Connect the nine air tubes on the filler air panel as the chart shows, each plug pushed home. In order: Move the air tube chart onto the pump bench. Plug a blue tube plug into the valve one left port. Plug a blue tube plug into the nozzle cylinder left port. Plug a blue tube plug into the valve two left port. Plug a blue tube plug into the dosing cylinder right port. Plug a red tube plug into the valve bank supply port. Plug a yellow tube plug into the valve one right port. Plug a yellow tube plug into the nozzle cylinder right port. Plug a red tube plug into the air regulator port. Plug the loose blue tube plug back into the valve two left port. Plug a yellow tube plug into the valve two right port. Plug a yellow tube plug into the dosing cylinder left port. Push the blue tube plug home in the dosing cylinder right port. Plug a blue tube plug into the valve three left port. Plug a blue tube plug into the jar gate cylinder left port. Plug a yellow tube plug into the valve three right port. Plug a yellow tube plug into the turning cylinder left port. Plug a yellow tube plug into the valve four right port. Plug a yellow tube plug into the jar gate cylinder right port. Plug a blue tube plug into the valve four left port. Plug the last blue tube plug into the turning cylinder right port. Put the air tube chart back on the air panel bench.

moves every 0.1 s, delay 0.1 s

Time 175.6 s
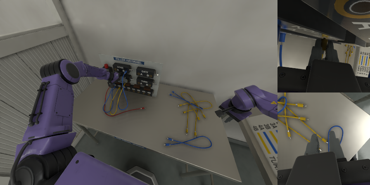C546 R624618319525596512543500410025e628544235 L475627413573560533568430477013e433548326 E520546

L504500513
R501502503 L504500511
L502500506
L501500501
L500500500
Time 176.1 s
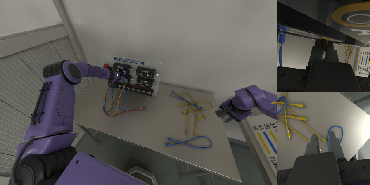C546 R624618319525596512543500410025e628544235 L476627413573560532567430477013e434549326 E520546

hold
hold
R500500501 L500500501
hold
hold
L500500501500500499512
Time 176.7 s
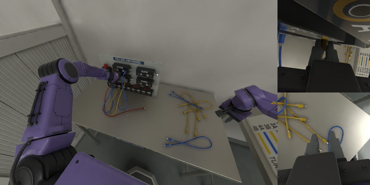C546 R624618319525596512543500410025e628544234 L475627412573559534567430478013e432547324 E520546

hold
hold
hold
L498498498
L491493494
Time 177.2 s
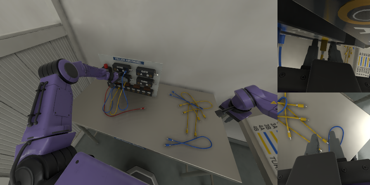C546 R623618319525596511543500410025e628544234 L475628412574559534567429478025e431548324 E520546

L482486487
L473478479
L466471471499500501500
L464463462499502501500
L468457457498506502500e483457465
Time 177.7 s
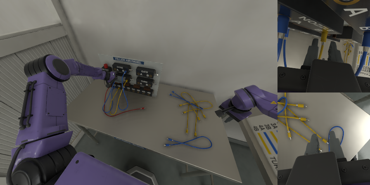C546 R623618319525596511543500410025e628544233 L469622407573559534567429478025e426541319 E520546

R500500499 L484449456496514505500
L503444458495523508500
L524442464495532511500
L538446468495538514500
L548454471497541516500
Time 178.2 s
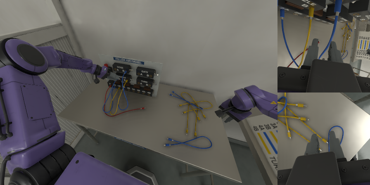C546 R623618319525596512543500410025e628544234 L464604392574564519566432468025e425527309 E520546

L554466470498543518500
L559481470501543518500e551500510
L562495470504542518500e555502509
L565509472508539515500e556502506
L567519475510534513500
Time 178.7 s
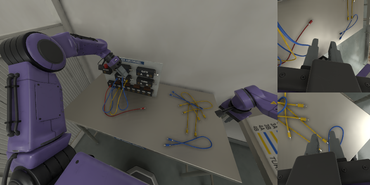C546 R623618319525596511543500410025e628544234 L483591381558579481554445436025e441524311 E520546

L568527478512529509500
L566533482514525506500
L563541486515520503500
L558547492516517500500
L550556499516513498500
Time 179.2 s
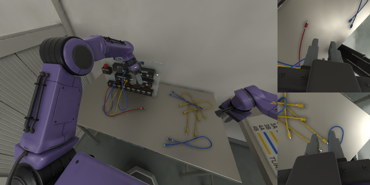C546 R623619319525596512543500410025e628544234 L508601373538589475530463412025e460526312 E520546

L539564507517510496500e527521507
L526570514517507494500e518526513
L514573520516504492500e509530517
L503574525515502491500e500535522
L496574527514500491500
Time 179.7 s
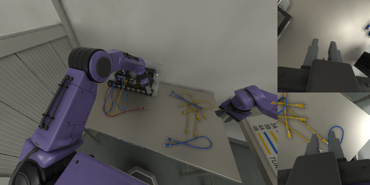C546 R623619319525596512543500410025e627544234 L523624375539591488515481403025e469534315 E520546

L491573527514499491500
L488570522513499491500
L484561508512499492500
L480550491509499494500
L477535476
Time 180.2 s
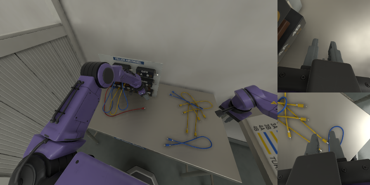C546 R623618319525596512543500410025e628544233 L521651383550587502513495401025e465549324 E520546

L476522467
L480513467
L485507472
L491504481
hold
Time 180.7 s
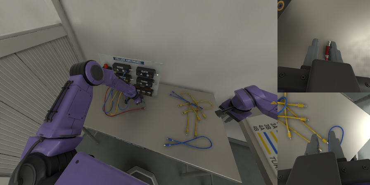C546 R623618319525596512543500410025e628544234 L514661374552585507514500401025e455549326 E520546

L498501496
hold
hold
L498505498500500498500
L496510498501500496500
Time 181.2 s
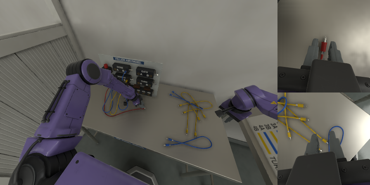C546 R623618319525596512543500410025e628544234 L513661371552585507514500401025e453548326 E520546

L495514497501500495500
L495516498501501495500
L496517498
L498516499
L499512499
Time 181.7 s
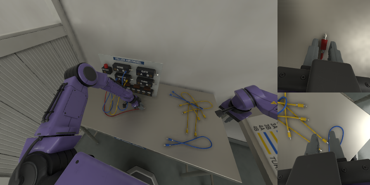C546 R623618319525596512543500410025e628544233 L511666370557582508513500401025e447554328 E520546

hold
hold
hold
hold
L500500500500499500475
hold
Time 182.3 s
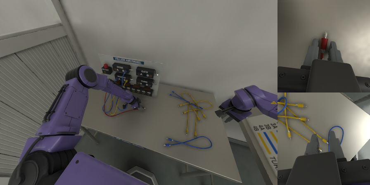C546 R623618319525596512543500410025e628544234 L511669370557582508513500401025e446556329 E520546

hold
L500500500500500500500
L500498500
L499491499e504489497
L498480497500501501500e505479494
L495466491500502504500
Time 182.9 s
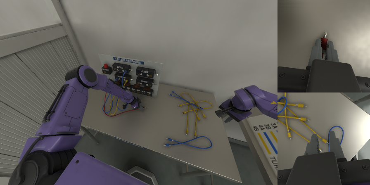C546 R623618319525596511543500410025e628544234 L511668370557582508513500401013e446556328 E520546

L490455483501503507500
L483452471502505512500
L476453461503506516500
L471457454503507520500
L467460451503507521500
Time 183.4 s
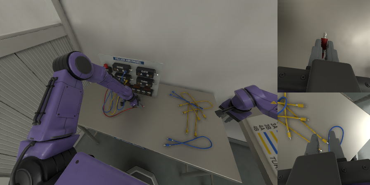C546 R623618319525596511543500410025e628544234 L507654363550587507509503400013e449538321 E520546

L463462451503505522500
L459464454502502521500
L451468463500492519500e533458438
L443471471498479516500e528467444
L438473481497466514500e524475457
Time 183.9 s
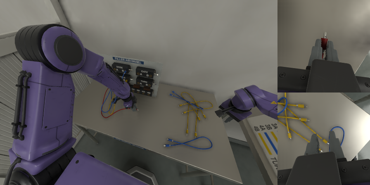C546 R623619318525596511543499410025e627544231 L494640346530596500491503400013e457518301 E520546

L438476488496457511500e517483469
L440477494496453508500e510488479
L440485504490463499500e487501506
R499499501 L442492519487466495500
L442498528487466493500
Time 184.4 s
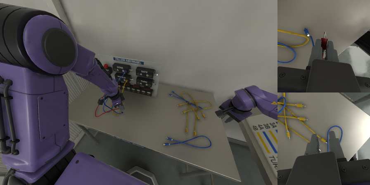C545 R623618320525596513543501410025e627544237 L472632347519598502535495406013e460512298 E520546

L444497526488466492500
L444491519489466491500
L444486517492466491500
L443484524495467491500e463508511
L445481539501469492500e467506506
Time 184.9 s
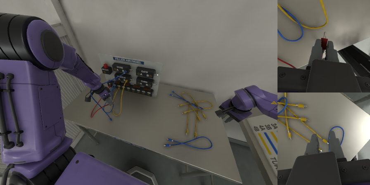C546 R623619319525596511543500410025e627544233 L451630353529596496569476432013e448515301 E520546

R498500503 L448477551507472494500e474505503
L455470561514477498500
L460463565519481502500
L464458568522484504500
L464456570524486505500
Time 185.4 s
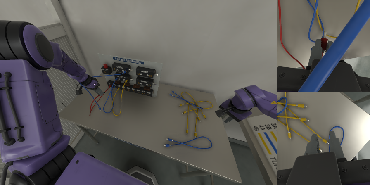C546 R623619319525596511543500410025e627544233 L434621371532594513587476456013e440517302 E520546

L464457573524487505500
L466460576523489506500e497510512
L475473577520491505500e499520523
L486490576515493504500
L499510570510495502500
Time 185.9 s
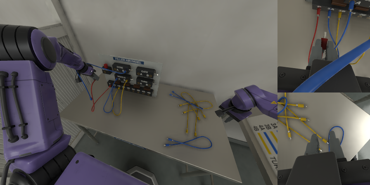C546 R623618319525596512543500410025e628544233 L422607398520589542594495466013e440520306 E520546

R500500499 L507525561
L510530547504499500500
L510527533
L507518519
hold
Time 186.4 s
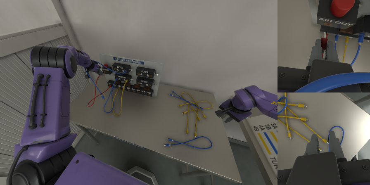C546 R623618319525596512543500410025e628544233 L423614420516585550595500470013e440535319 E520546

L503503503
hold
hold
hold
L500500500499500500500
